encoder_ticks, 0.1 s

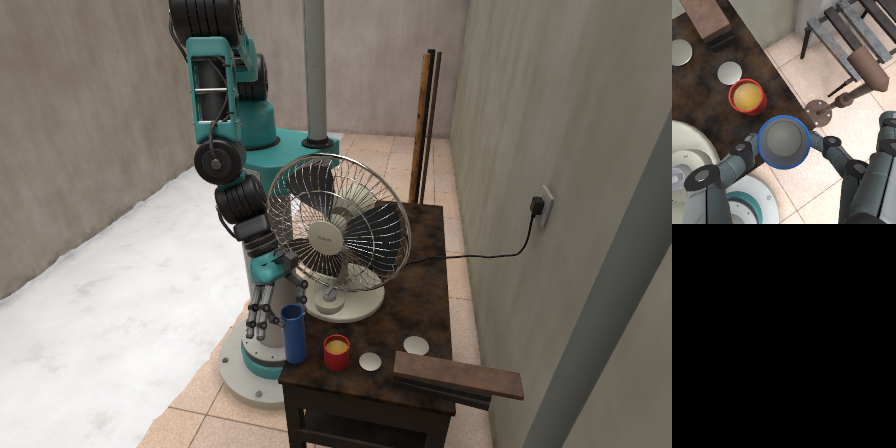R joints -38 61 108 -19 -13 48, 381 412 122, 11 50 -86, 98 -18 2, 34, tips 0 -25 121, 19 79 114, 0 24 123, -19 79 114. Camera 774 761 618, -73 -46 -51, -53 85 -1
1611,2743,3282,1827,1896,2592,34,0,-25,121,19,79,114,0,24,123,-19,79,114

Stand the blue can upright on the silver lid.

1608,2711,3253,1808,1971,2559,19,0,1,111,19,74,117,0,-15,103,-19,74,117
